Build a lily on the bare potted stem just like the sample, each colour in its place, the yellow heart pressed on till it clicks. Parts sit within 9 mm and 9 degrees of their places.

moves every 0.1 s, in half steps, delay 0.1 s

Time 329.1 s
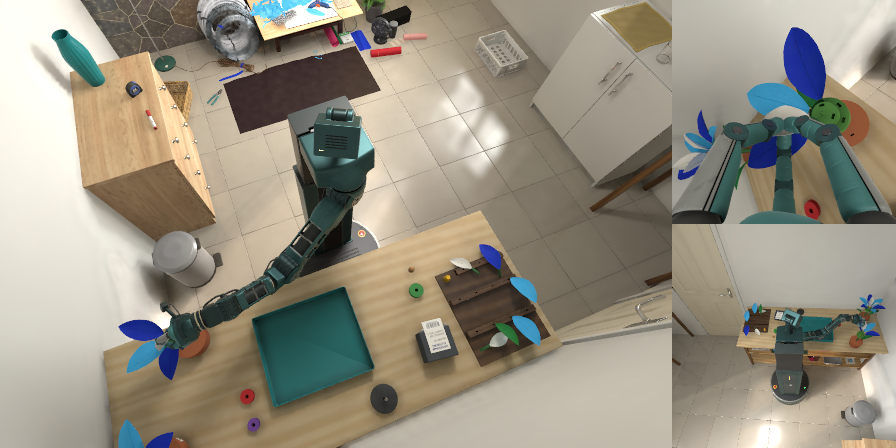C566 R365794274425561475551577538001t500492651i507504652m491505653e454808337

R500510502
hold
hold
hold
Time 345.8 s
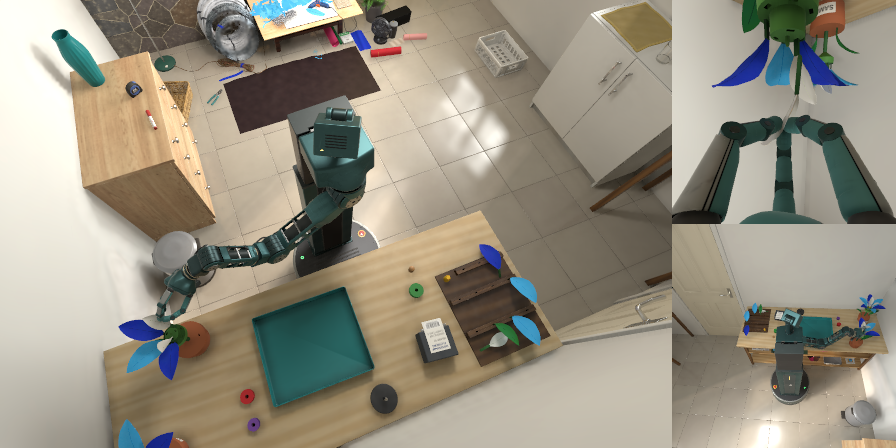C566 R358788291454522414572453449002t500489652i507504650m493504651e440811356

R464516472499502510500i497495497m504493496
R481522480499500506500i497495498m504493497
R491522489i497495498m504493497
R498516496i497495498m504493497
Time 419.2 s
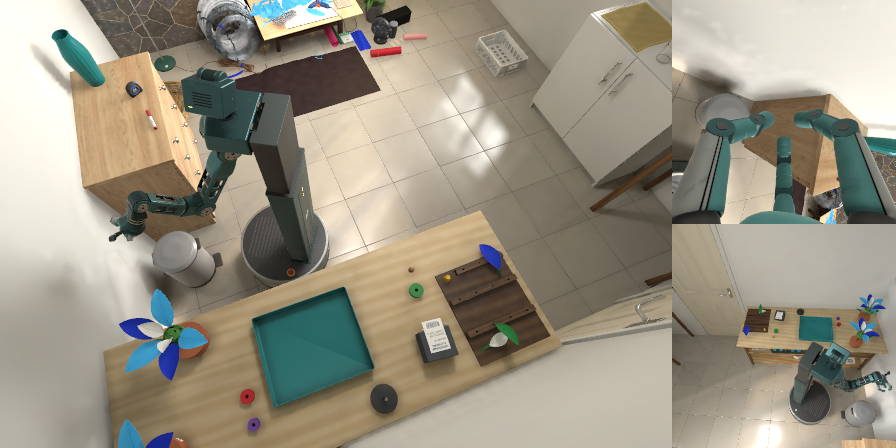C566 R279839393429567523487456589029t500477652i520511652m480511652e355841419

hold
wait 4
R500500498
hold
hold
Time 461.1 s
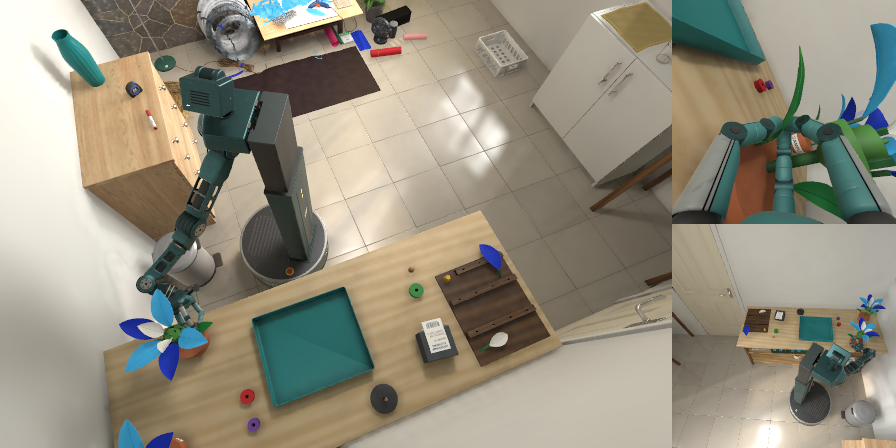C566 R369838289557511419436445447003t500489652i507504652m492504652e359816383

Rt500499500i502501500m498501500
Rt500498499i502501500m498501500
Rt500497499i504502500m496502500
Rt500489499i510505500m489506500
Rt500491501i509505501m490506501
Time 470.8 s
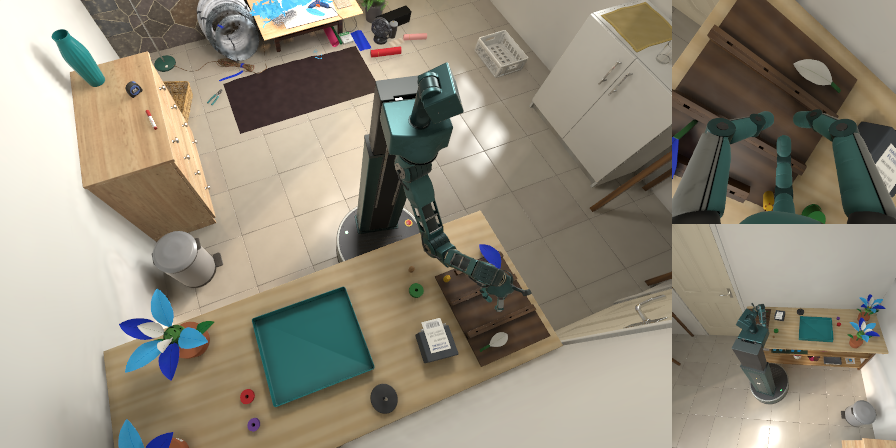C566 R648840311521591464411502454028t500477652i519511653m481511653e596833367

R496496504
hold
hold
hold
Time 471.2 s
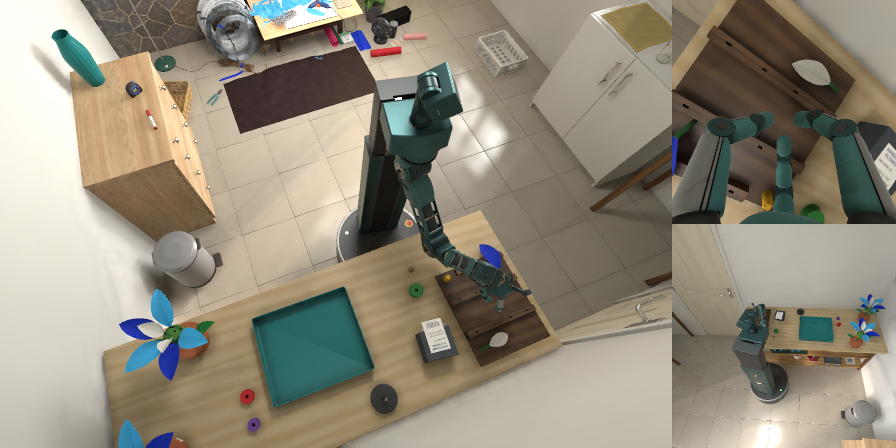C566 R647840312521591463411502454028t500477652i519511653m481511653e595833367

hold
hold
hold
hold
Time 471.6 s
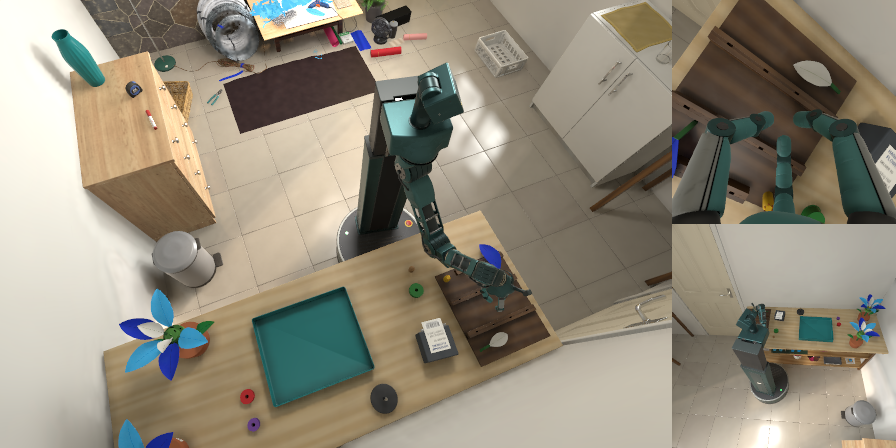C566 R647840312521591463411502454028t500477652i519511653m481511653e596833367

B500500500
E486497
E458490
E424482
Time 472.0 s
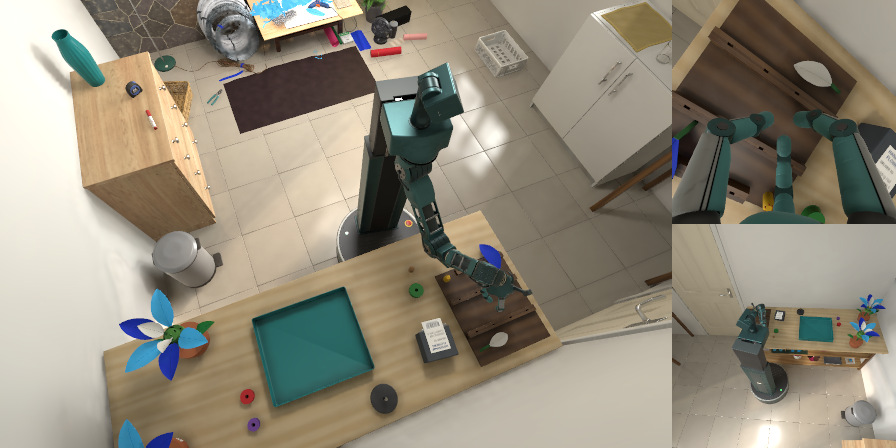C566 R647840312521591463411502454028t500477652i519511653m481511653e596833367

E400476
E394474
E410478
E442486
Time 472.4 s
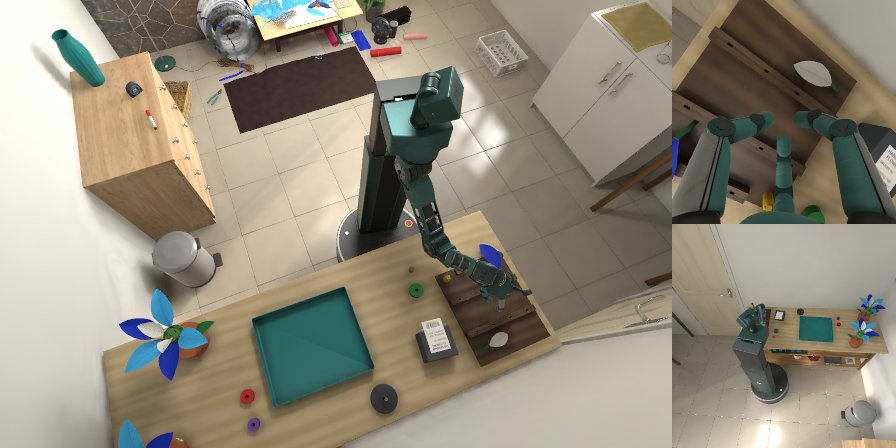C566 R647840312521591463411502454028t500477652i519511653m481511653e596833367

hold
hold
hold
hold
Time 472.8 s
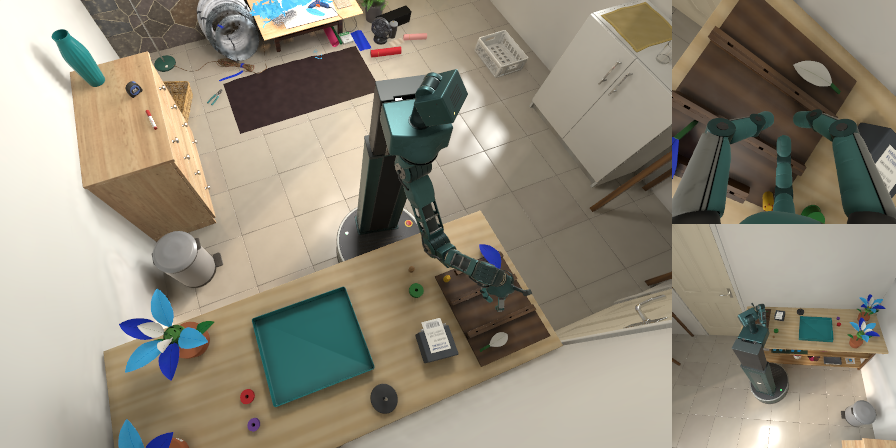C566 R647840312521591463411502454028t500477652i519511653m481511653e596833367

hold
hold
R501502477504510500500t500503500i497499500m503498500
R501504449510522497500t500502499i498499499m503499499
R499506428514532497500t500505498i493496497m507496497
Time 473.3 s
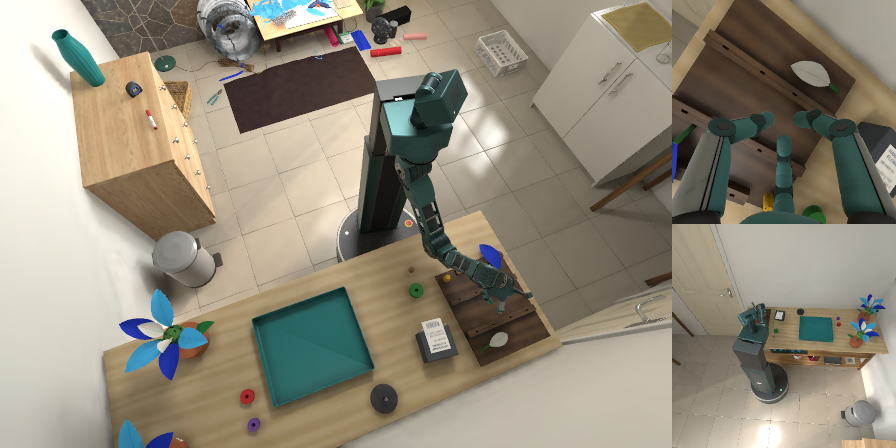C566 R647840307519592465408504461024t500479652i518510652m482510653e596831364

R496508415516538496500t500503500i497498500m503499500
R491508409516544496500t500502500i497498499m503498499
R484510408514544497500t500504499i495497498m505497498
R479514418512540498500t500499500i501500500m499500500
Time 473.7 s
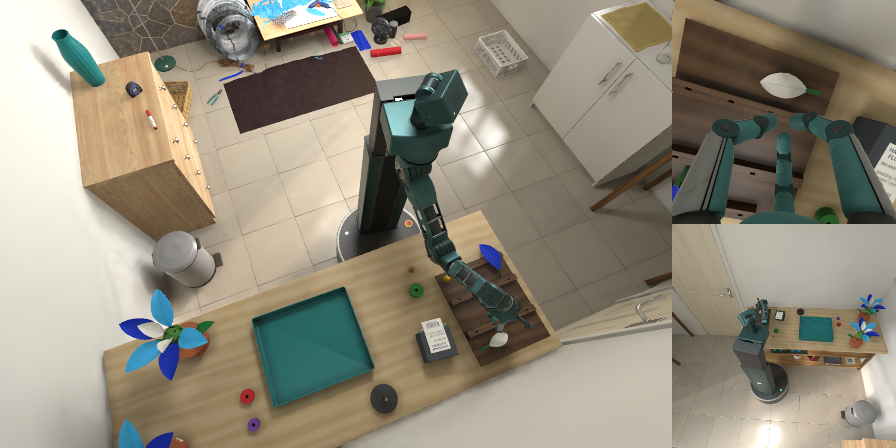C566 R645843289512595472401510491015t500483652i513508651m487508651e596820355

R480518431508534498500t500502499i498499499m502499499
R487528448504524500500t500499501i503502502m497502502
R491536464503516501500t500501500i499500500m501500500
R497540479t500503499i495497498m505497498
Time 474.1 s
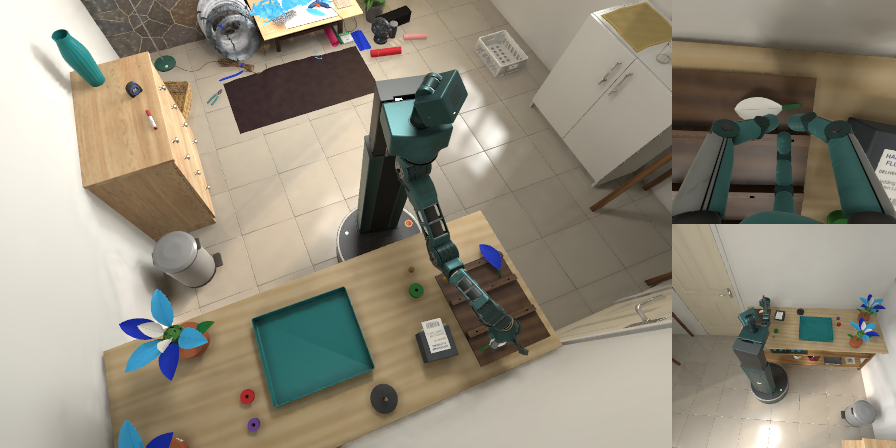C566 R642848277507597476401510511015t500483652i513508651m487508651e596813350

R500536488499502498500t500507497i491495495m509495495
R502520495t500499501i501501501m499501501
R499506498i506503503m494503503
R500500500
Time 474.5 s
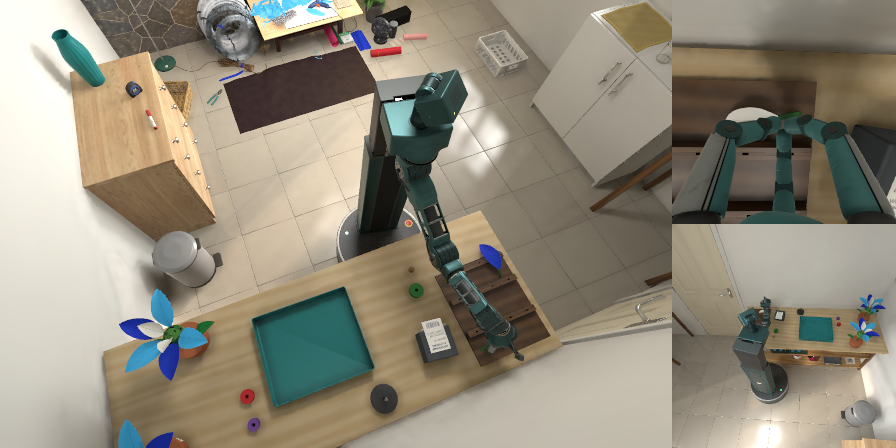C566 R642853275507597476401510512011t500485651i511506650m489506651e595814350

hold
Rt500503501i497499500m497501500
Rt500503501i497499500m497501500
hold
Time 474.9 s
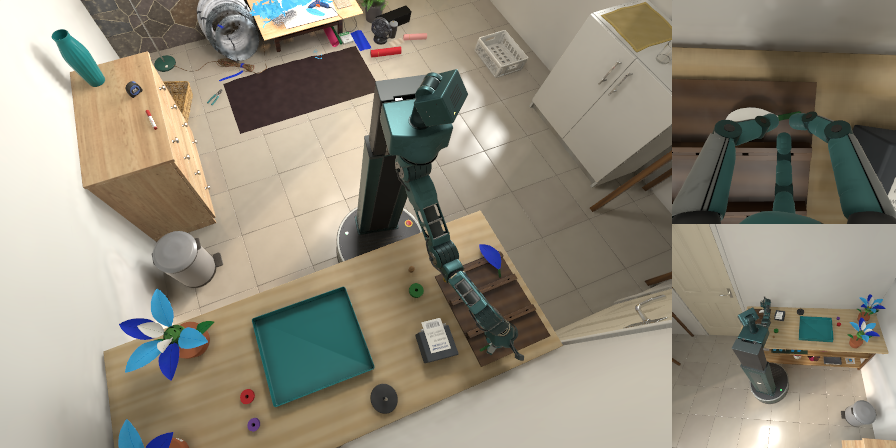C566 R642853275507597476401510512015t500485653i513507652m485509652e595814350

Rt500503500i497499500m497502499
Rt500504500m497502500
Rt500504500i497499500m497502500
Rt500504499i497499500m496502501
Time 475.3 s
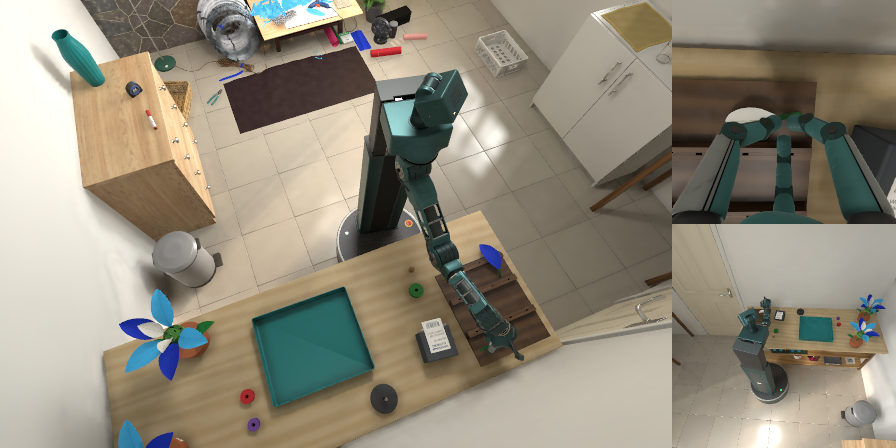C566 R642853275507597476401510512013t500489653i510506652m481511652e595814351

Rm496502501
Ri497499500m496502501
hold
Rm498501500
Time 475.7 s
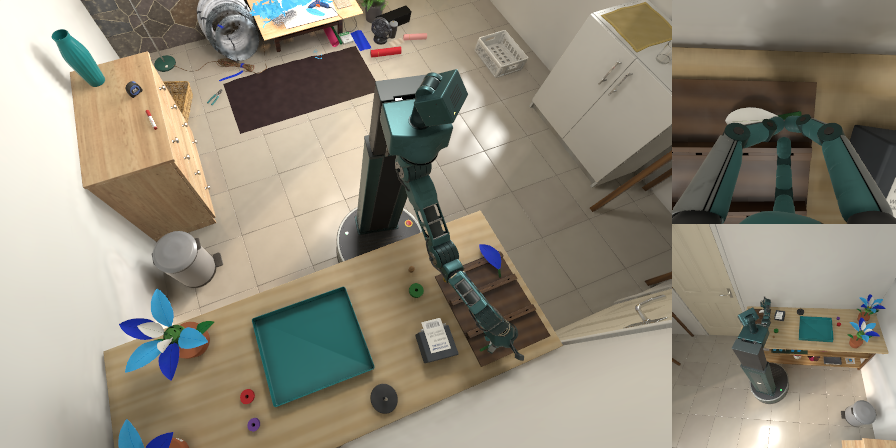C566 R642853275507597476401510512013t500491652i508504652m477513653e595814351

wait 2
R499512494503500501500
R499524489506498499500
R500532488
R501534490
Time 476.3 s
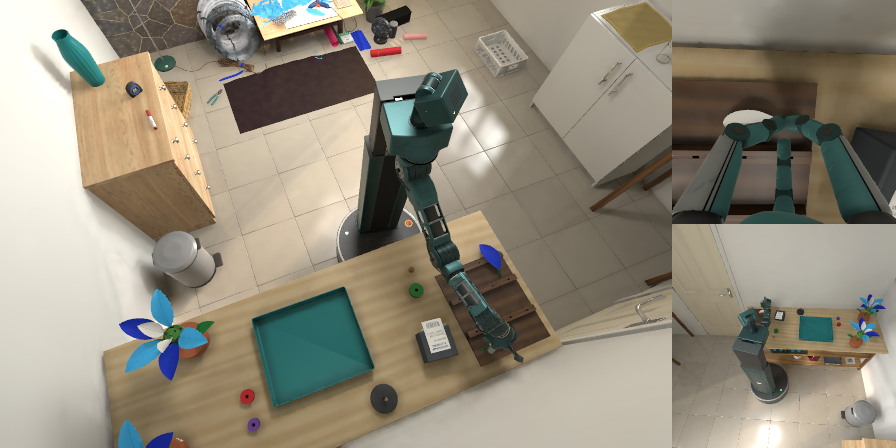C566 R642857274508597478401510511013t500491652i508504652m476514652e595810349

R502530495
R501524497
R501518497
R500510496
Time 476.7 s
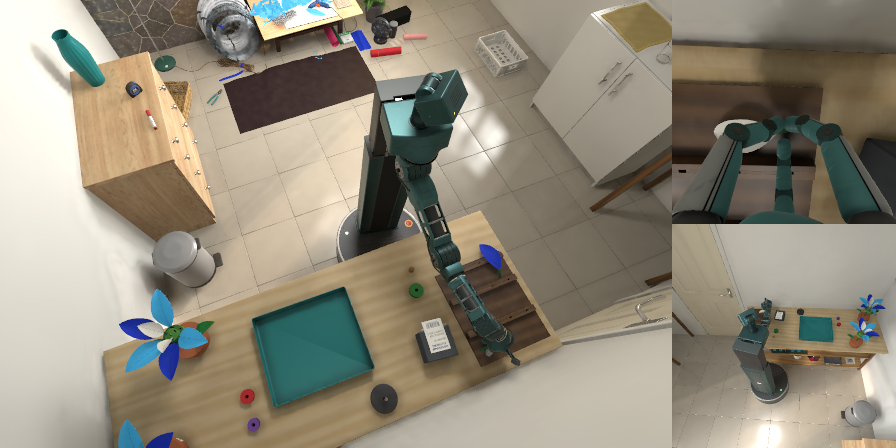C566 R643863273508597479401511511013t500491652i508504652m476514652e595809348

R501504497
hold
hold
hold
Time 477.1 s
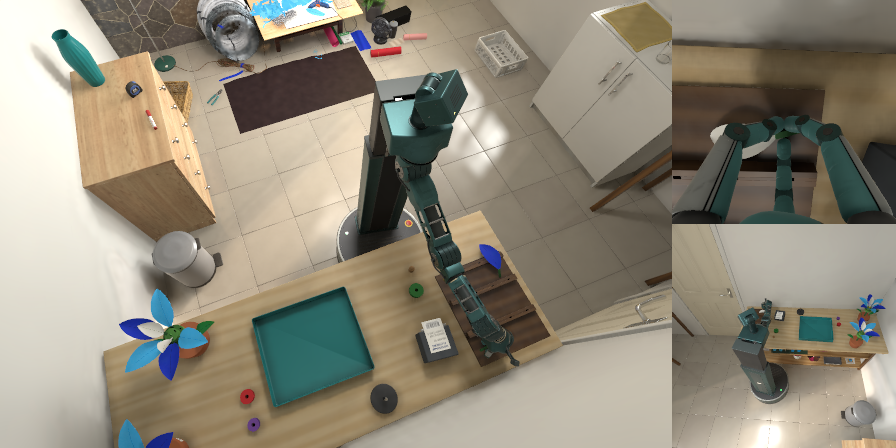C566 R643864272508597478401511511013t500491652i508504652m476514652e596809348

Rm503499501
hold
hold
Rm503499500
Rm503499500
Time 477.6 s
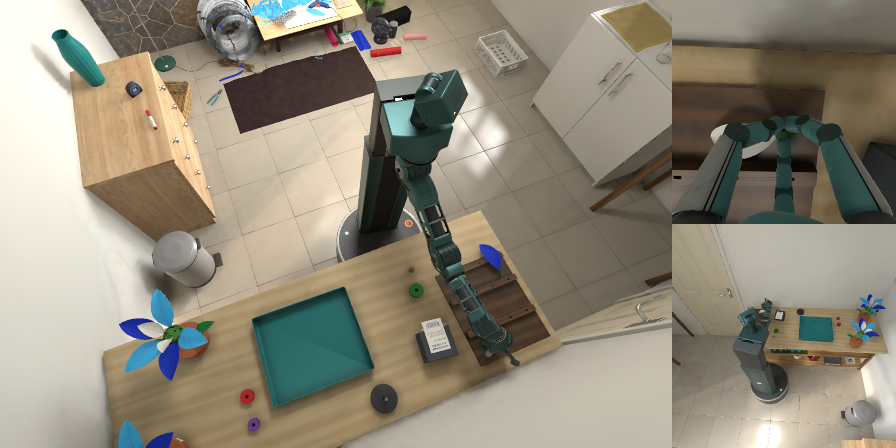C566 R643864272508597478401511511011t500491652i508504652m479512653e596809348

hold
Rm503499500
hold
Rm503498500
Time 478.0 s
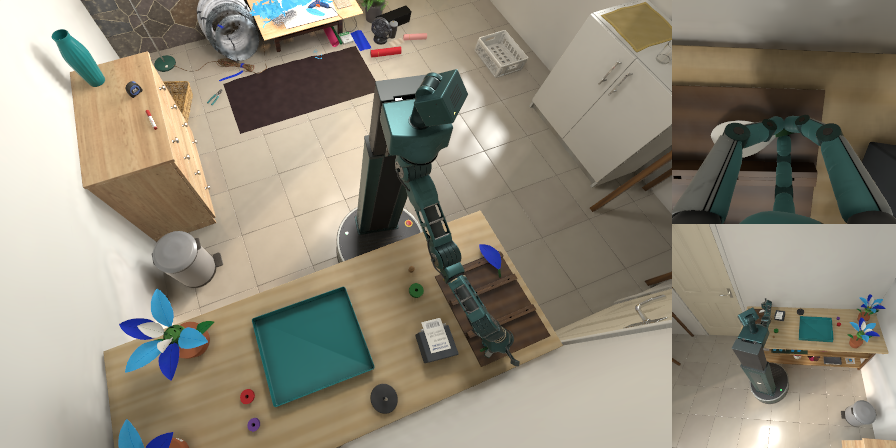C566 R643864272508597478401511511009t500491652i508504652m482511653e596809348

Rm503498500
Rm503498500
Rm504498499
Rm504498499
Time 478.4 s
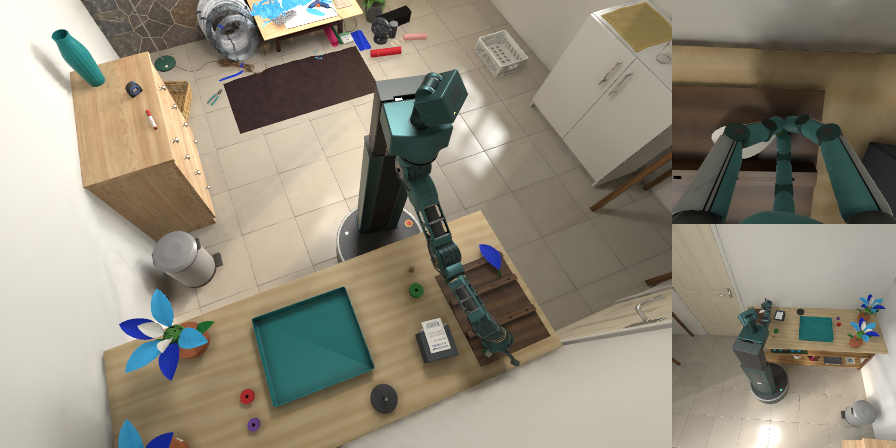C566 R643864272508597478401511511008t500491652i508504652m484509654e596809348

R500492500t500501500m505497498
R500484500t500502500
R500476500t500503500m505497498
R500468500m506497498
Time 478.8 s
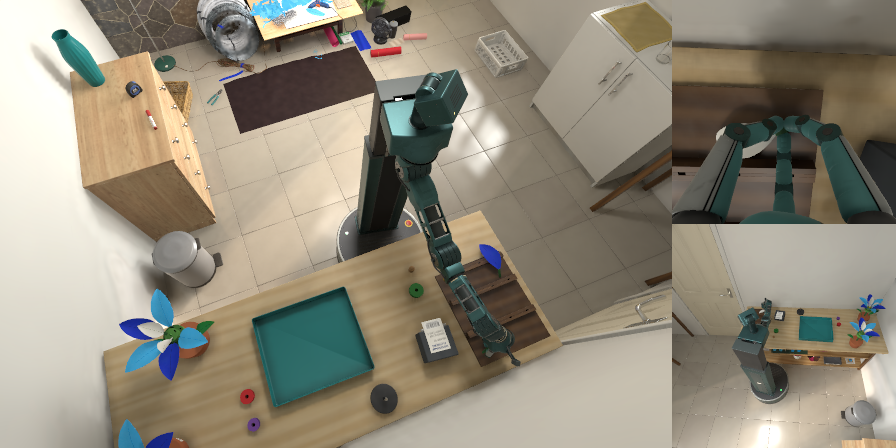C566 R643861272508597478401511511007t500491653i508504653m485509653e596809348

R500464500t500504499m506497497
R500468500
R500480500t500500499m504498499
Rt500498499m505497498
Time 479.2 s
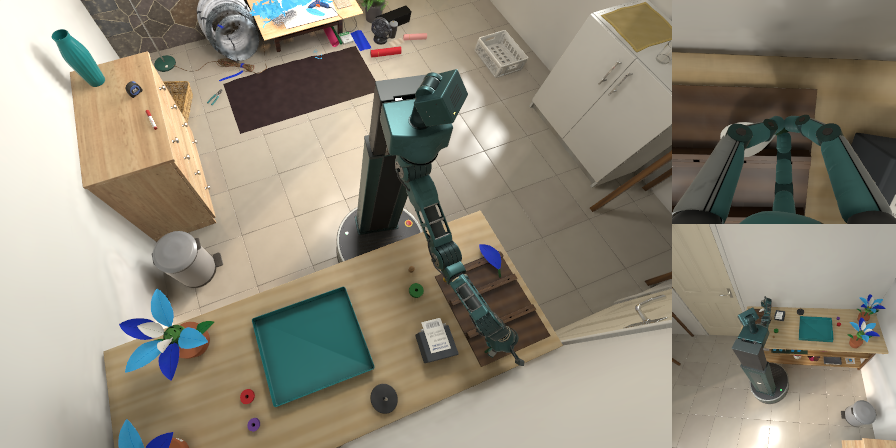C566 R643854272508597478401511511006t500491654i508505653m486508653e596808347

hold
Rt500499498m506497497
Rt500502498
R500490500t500504498i498499499e500490500
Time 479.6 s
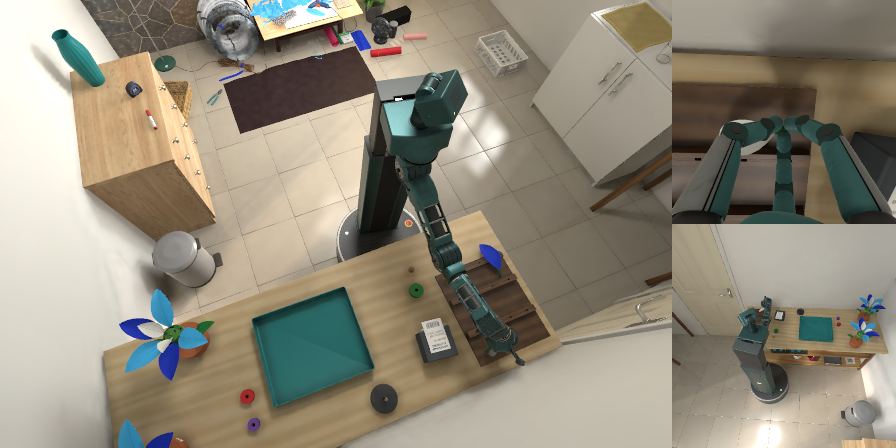C566 R643854272508597478401511511007t500489652i508504653m487508653e596808347

R500472500e500474500
R500456500t500501501i499500500m498501501e500462500
R498450501e500458500
R498452501e500458500
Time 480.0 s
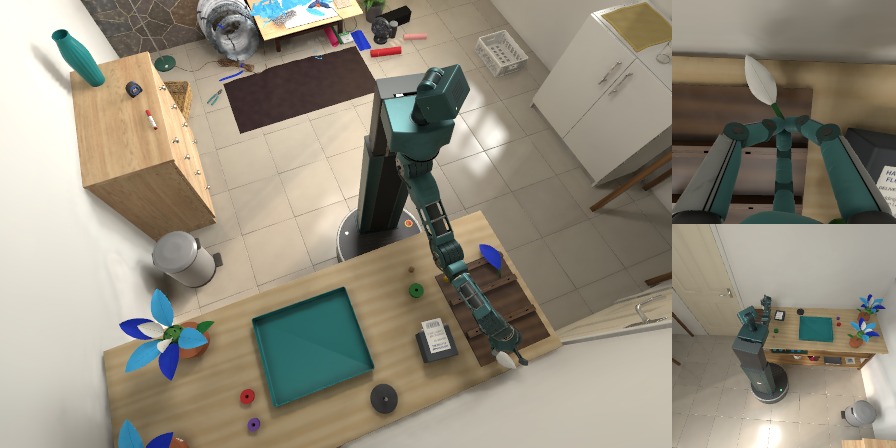C566 R643846272508597478401511511003t500491652i508504653m489506652e596801347

R500460500e500458500
R500472500e500462500
Re499478503
hold
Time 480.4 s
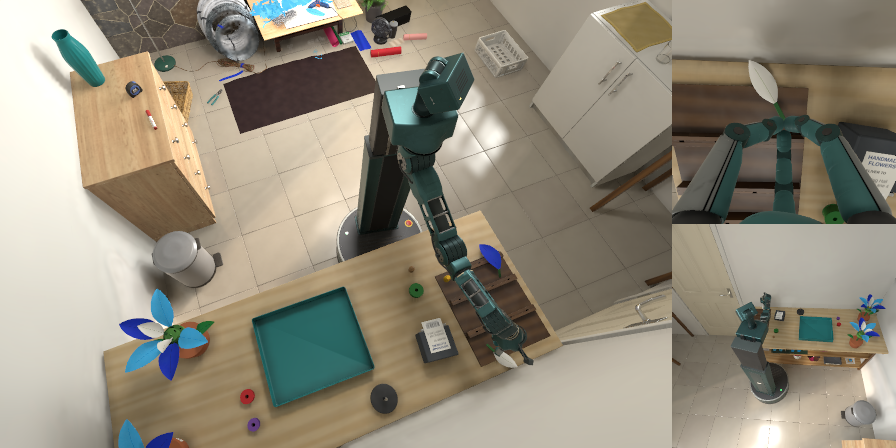C566 R643840272508597478401511511004t500491652i508504653m488507652e596793347

hold
hold
hold
hold
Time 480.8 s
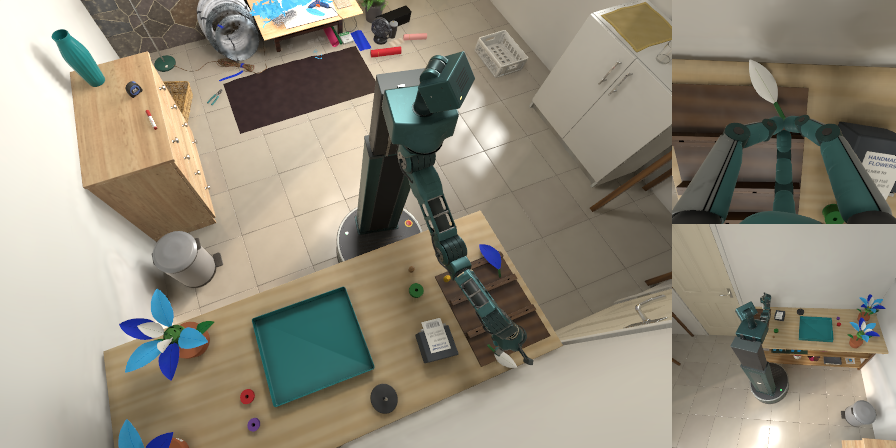C566 R643840272508597478401511511004t500491652i508504653m488507652e596793347

hold
hold
hold
hold
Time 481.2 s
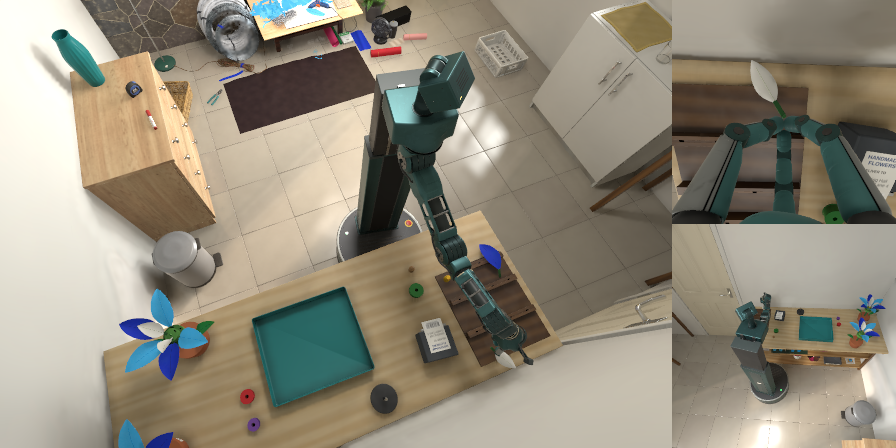C566 R643840272508597478401511511004t500491652i508504653m488507652e596793347

hold
hold
hold
hold
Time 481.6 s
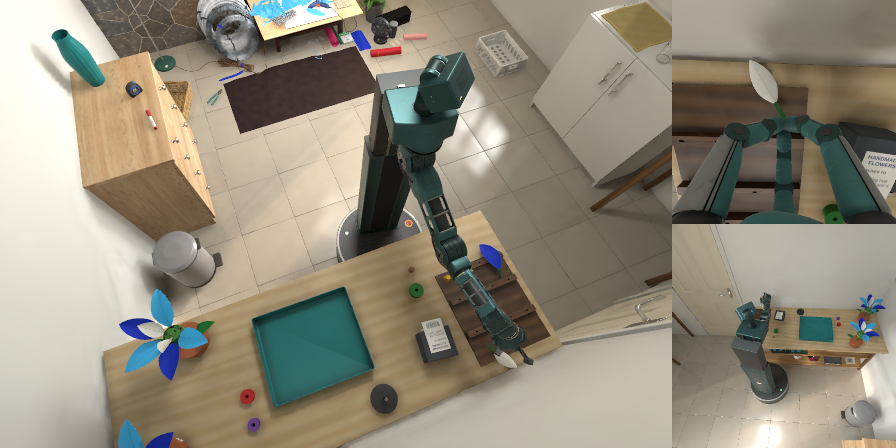C566 R643840272508597478401511511004t500491652i508504653m488507652e596793347

hold
hold
hold
hold
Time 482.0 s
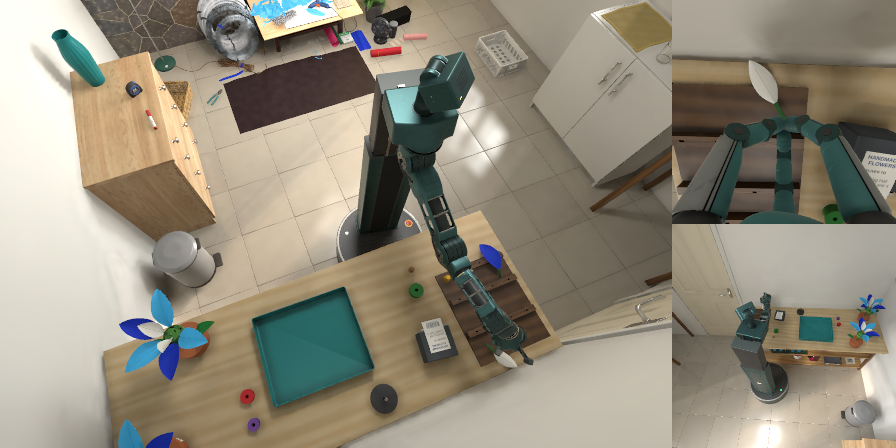C566 R643840272508597478401511511004t500491652i508504653m488507652e596793347

hold
hold
hold
hold
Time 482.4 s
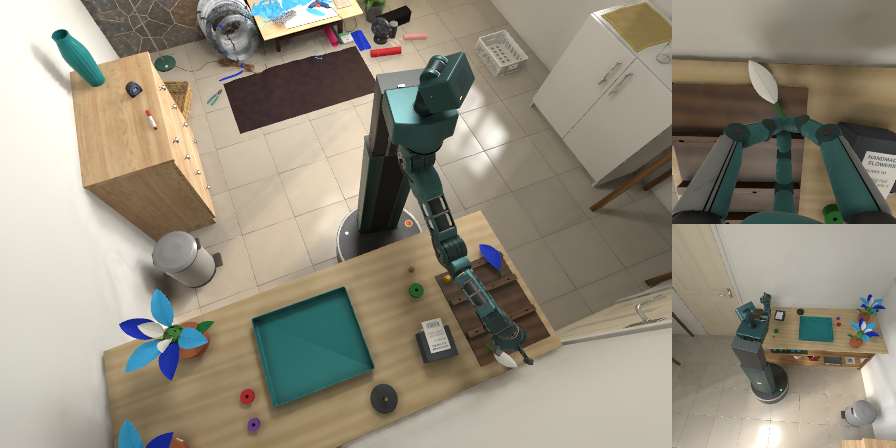C566 R643840272508597478401511511004t500491652i508504653m488507652e596793347

hold
hold
hold
hold
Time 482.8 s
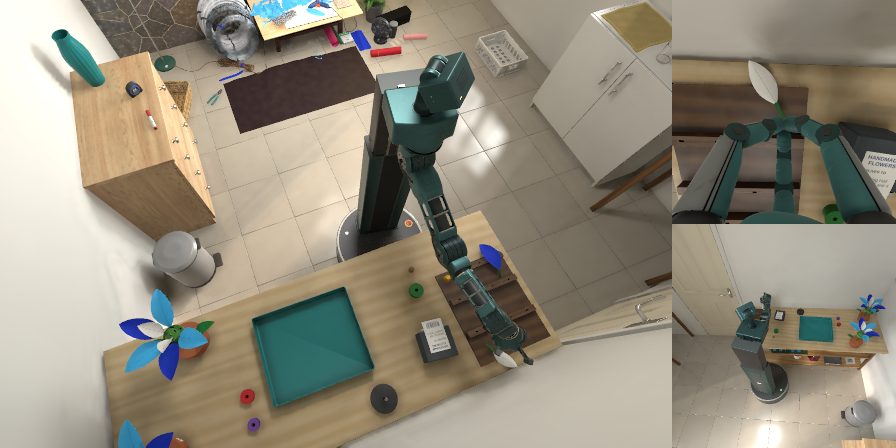C566 R643840272508597478401511511004t500491652i508504653m488507652e596793347

R500500509495490512500
R500500521489478522500
R500498532488468532500
R498494538485464538500
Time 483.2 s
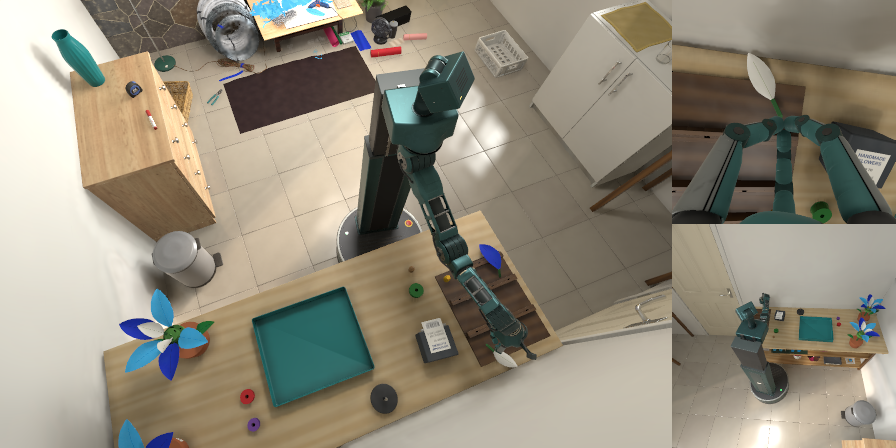C566 R642840276498596473400497497004t500491652i508504653m488507652e598796350

R495492537481462545500
R493494533478458547500
R494498526476456548500
R497502520475456546500
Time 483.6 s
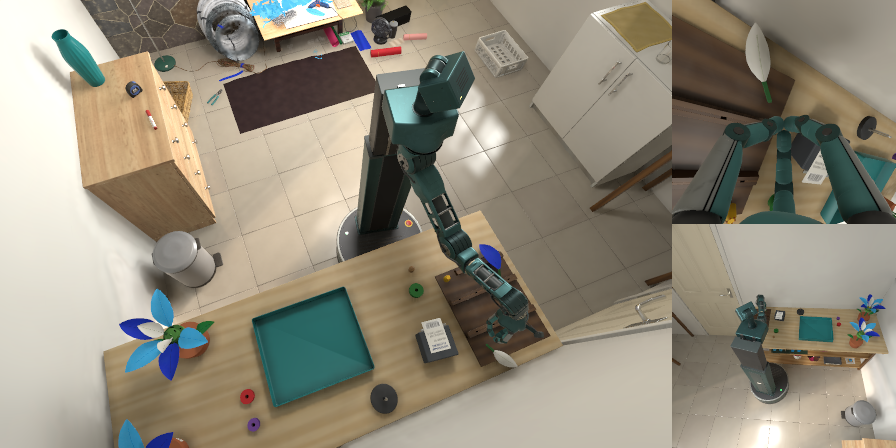C566 R640838282478586453412462471004t500491652i508504653m488507652e604803357

R502504515474456544500
R504504516475456541500
R507504517476454543500
R511502519477452545500
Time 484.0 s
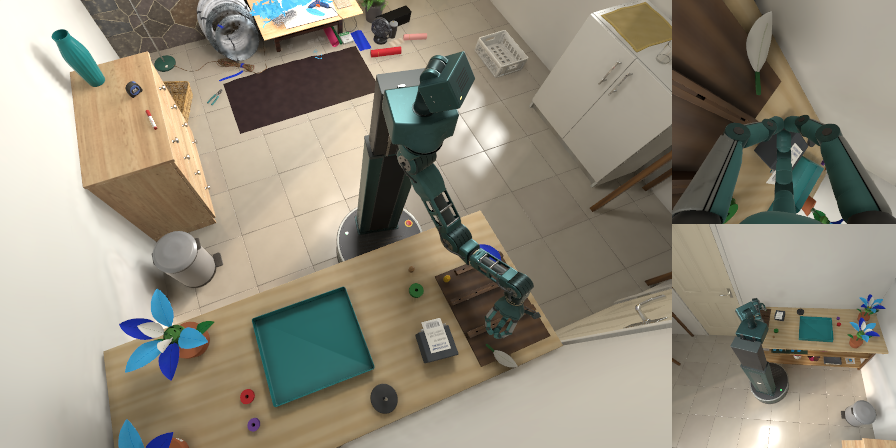C566 R641839285473567430442431456004t500491652i508504653m488507652e608810366

R513502523479452544500
R515502526480454543500
R514504529482454546500
R516504532483454548500
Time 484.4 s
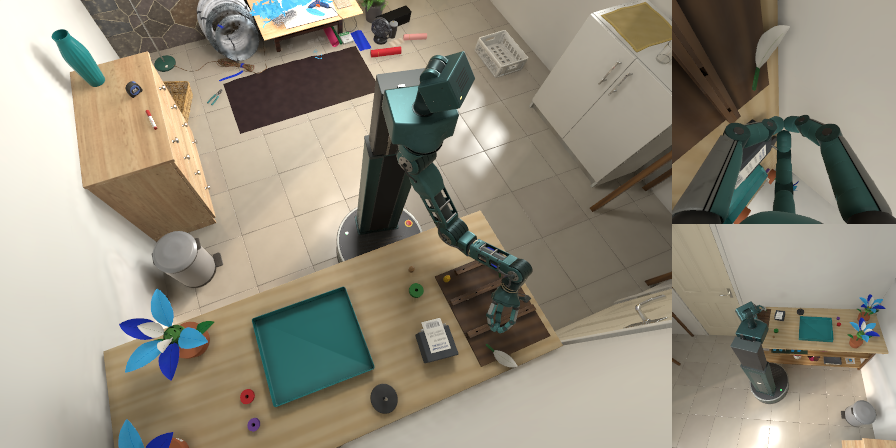C566 R644839290483547413485412455004t500491652i508504653m488507652e608818376

R516504537486454549500
R515504540486454549500
R513506543489456550500
R510508547491458553500
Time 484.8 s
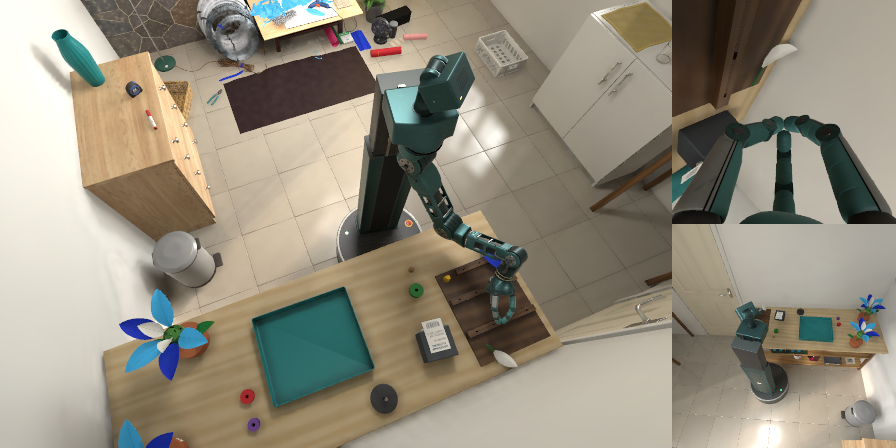C566 R648839298499534406532411467004t500491652i508504653m488507652e606826386

R507508549492460555500
R503510551493462554500
R500512553494464556500
R494512556495464557500
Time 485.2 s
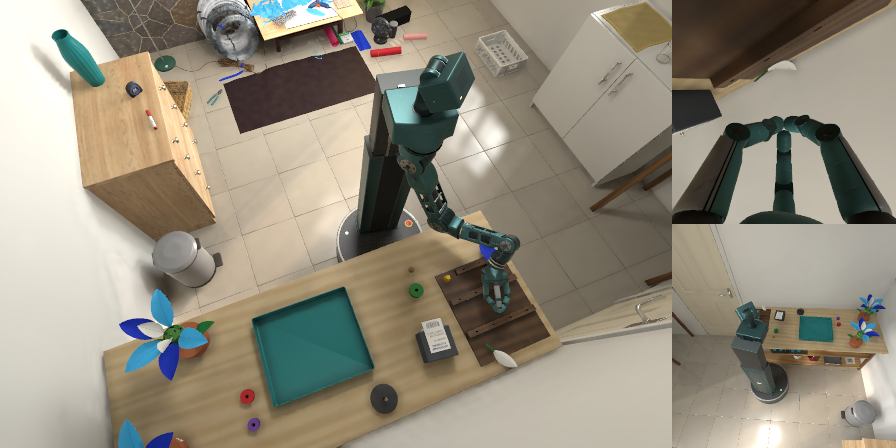C566 R649841309513532406572432487004t500491652i508504653m488507652e602832396

R488512557496466559500
R482512558497470561500
R476512559497472561500
R471512559498474563500
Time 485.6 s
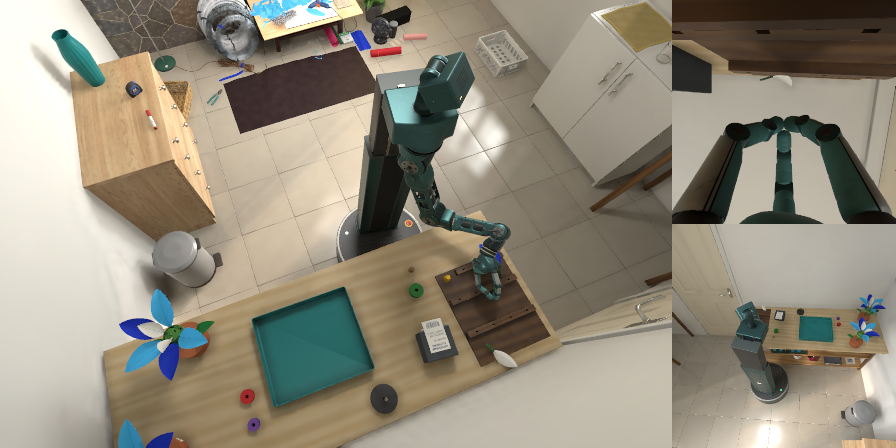C566 R645844322520538410595470508004t500491652i508504653m488507652e595837405

R464512559496478564500
R460512559497482565500
R457510558496484566500
R458510556495484565500
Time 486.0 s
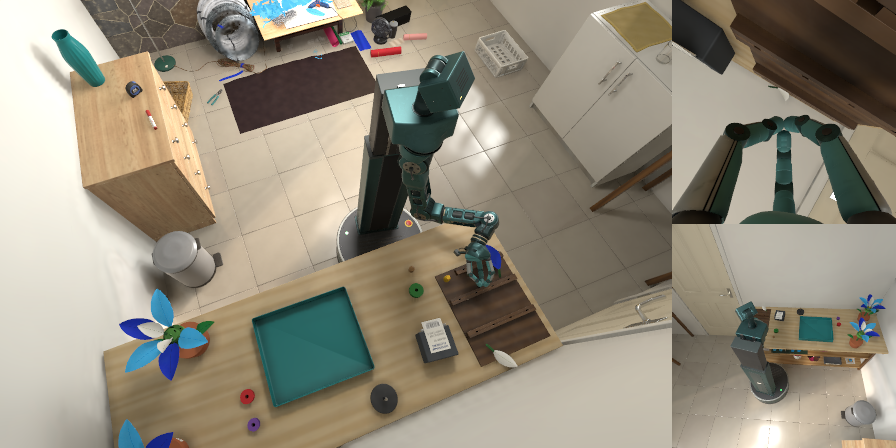C566 R637846335513544411596518523004t500491652i508504653m488507652e586840412

R463512553493484561500
R472514548491484558500
R482516542489484550500
R491518537488486544500
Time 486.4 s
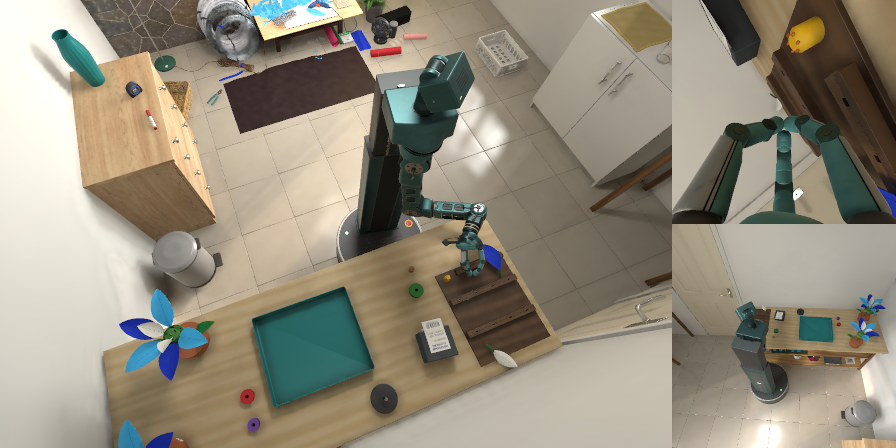C566 R630849345505542409576557531004t500491652i508504653m488507652e576842417

R494518531490486535500
R496518525490488528500
R495520516493492520500
R498522508495494512500
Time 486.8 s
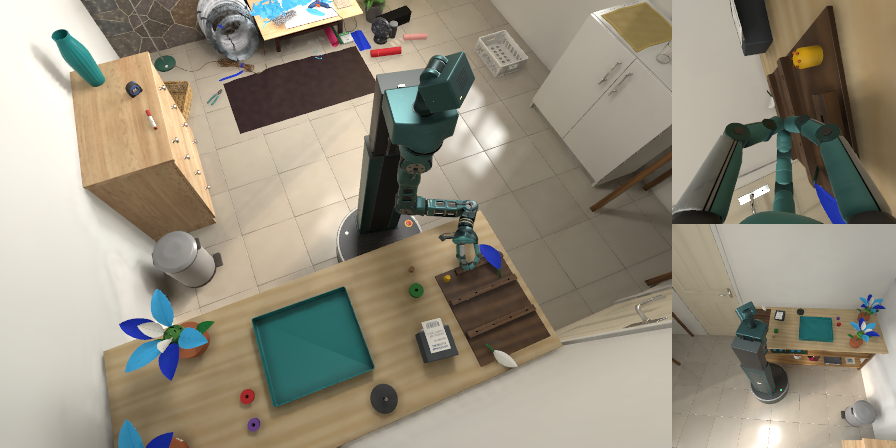C566 R629853351504536407559574532004t500491652i508504653m488507652e571843419

R500514504
hold
hold
R499500498
R500500496503502501500t500496500i504502500m501500500
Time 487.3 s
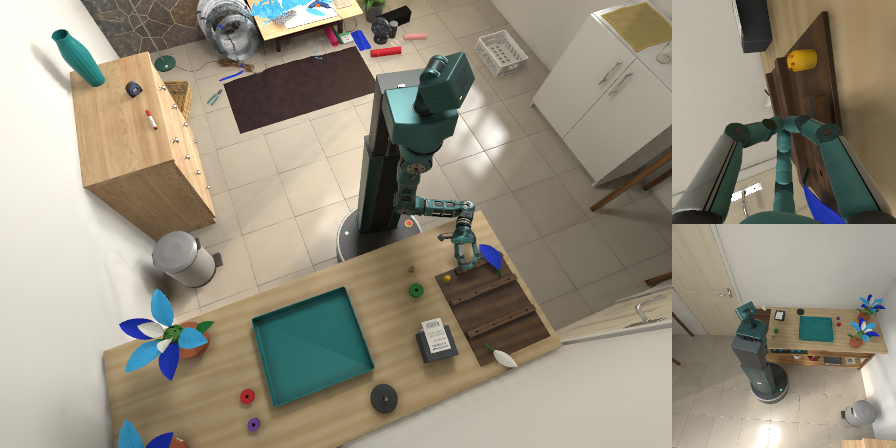C566 R629854352505536407557576532004t500491652i508504653m488507652e571843419

R506498474513508499500t500491500i507504500m497502500
R513492449524512498500t500492500i507504500
R516482425533514498500i505503500
R517474406537514498500
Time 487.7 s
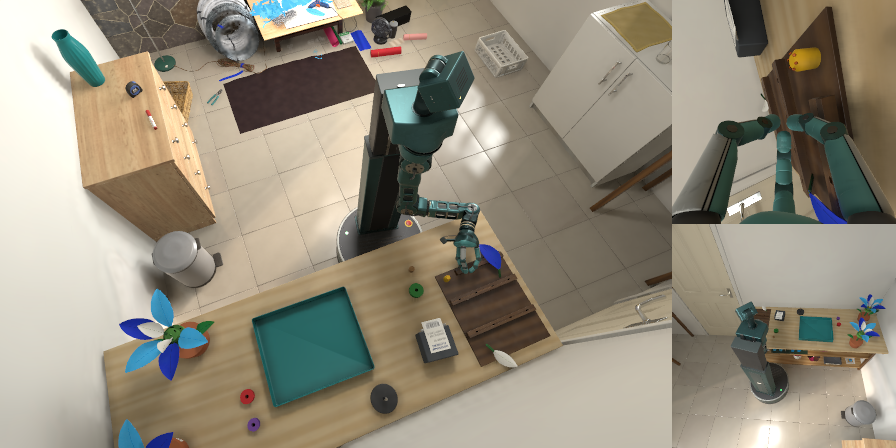C566 R630854344499547412559571538016t500483652i513508653m486508652e579842416

R518466392538510495500
R520460384537504493500
R526462378536500494500
R532468377537498496500
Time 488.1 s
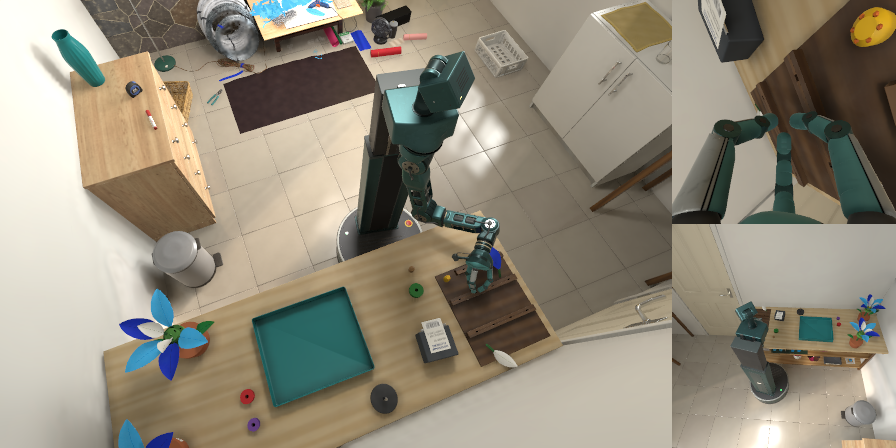C566 R634847321497570428564556552018t500483652i515509653m485509652e596836401

R537472377542496497500
R537472381545494495500
R529466392544492494500
R519460407542492493500
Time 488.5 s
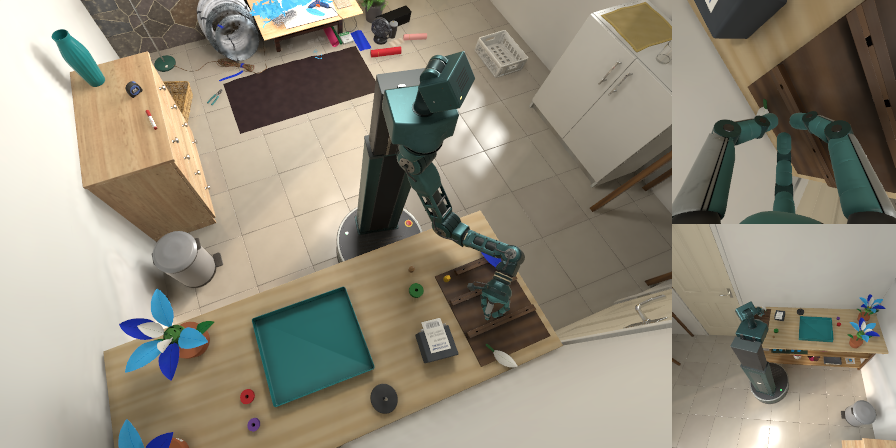C566 R642842296500589453564536568018t500483652i515509653m485509652e609817375

R506454424536492491500
R498454439534492491500
R496460452528490489500
R495468462523490487500
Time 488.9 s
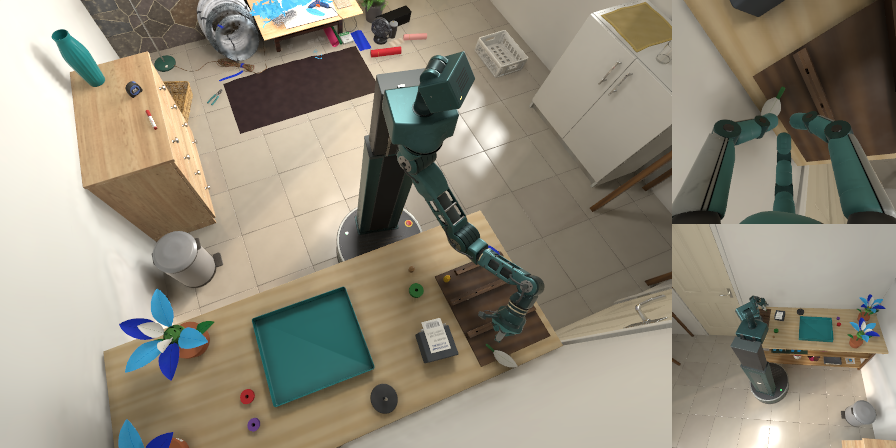C566 R643833281508597479561512579018t500483652i515509653m485509652e611794357

R494480473517492486500
R497490481513494486500
R500496491507496492500
hold
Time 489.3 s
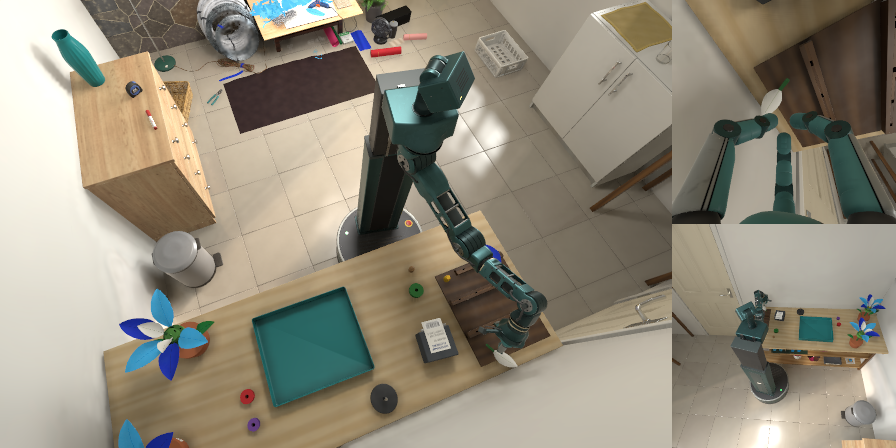C566 R643829276518598492557497582018t500483652i515509653m485509652e608786350

hold
hold
hold
hold
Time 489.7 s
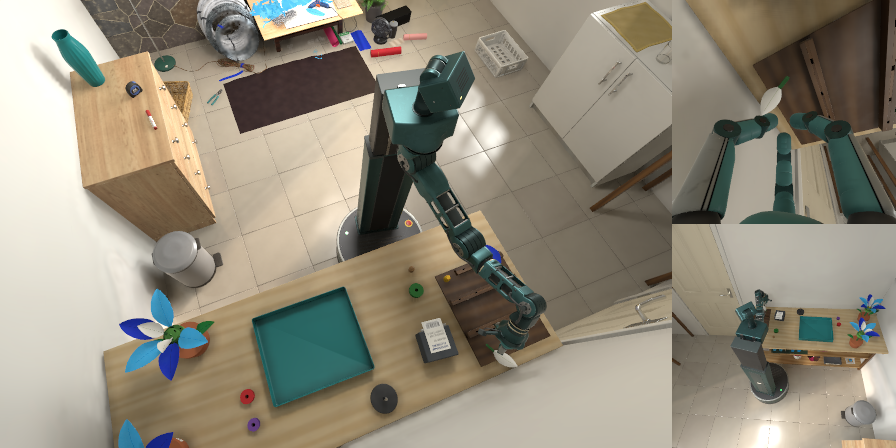C566 R643829276518598492556496583018t500483652i515509653m485509652e608786350

R500510500e500508500
R500524500e500524500
R500540500e500538500
R499550498e500546500
R499554498e498548501
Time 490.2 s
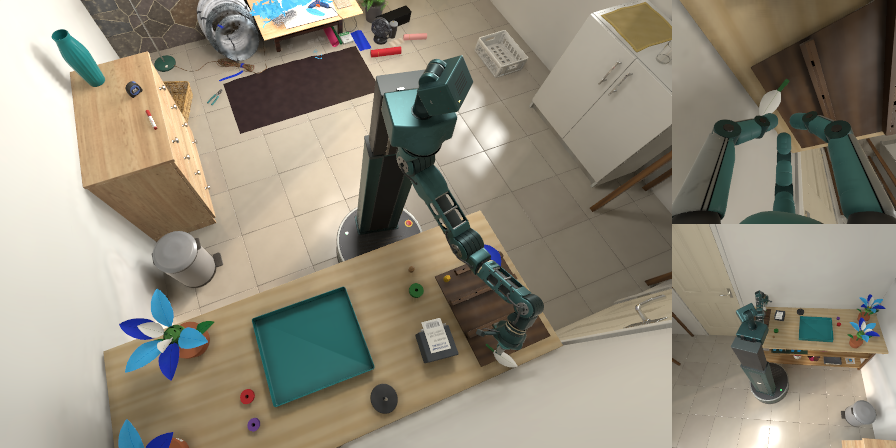C566 R643835276518598492556496583018t500483652i515509653m485509652e608793350

R500550500e500546500
R500542500e500544500
R500540500e500544500
R500542500e500544500
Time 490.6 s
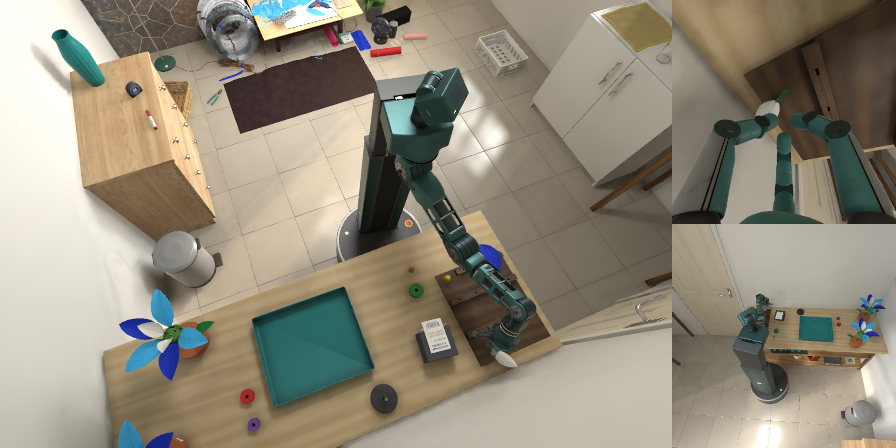C566 R643846276518598492556496583018t500483652i515509653m485509652e608803350

R500538500e500542500
R500526500e502534499
hold
hold
